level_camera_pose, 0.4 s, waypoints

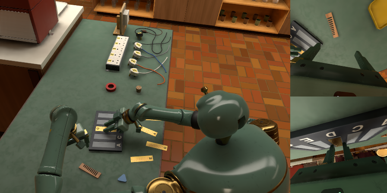R -122 935 719, -78 62 1, -1 0 -100, 26. L -232 846 528, 0 100 0, -84 0 -54, 110. Camera 963, 5 70 71, 100 -7 0
R469734430422562501499500400026 L442712382500600500416500446110

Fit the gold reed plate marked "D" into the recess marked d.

R470734430422562501499500400022 L442711382
